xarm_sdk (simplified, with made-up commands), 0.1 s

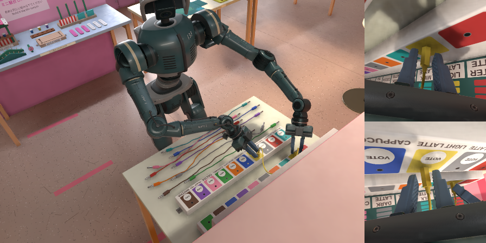R 545 84 65, 61 36 -70, -50 87 1, 23. L 656 225 65, 41 -46 -79, 80 60 6, 23. Base. Camera 1122 -621 1119, -63 37 -68, 58 81 -9
right.set_servo_cartesian([545.1, 83.6, 64.8, 179.6, 45.2, -150.6])
right.set_gripper_position(174)
left.set_servo_cartesian([655.8, 225.1, 65.2, 175.7, 38.0, 124.5])
left.set_gripper_position(177)
base.move(0.0, 0.0, 0.0)

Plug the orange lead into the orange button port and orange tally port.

right.set_servo_cartesian([535.7, 77.9, 75.9, 179.5, 44.7, -150.1])
left.set_servo_cartesian([650.2, 232.4, 78.2, 175.8, 38.0, 124.5])
base.move(-0.1, 0.1, 0.0)
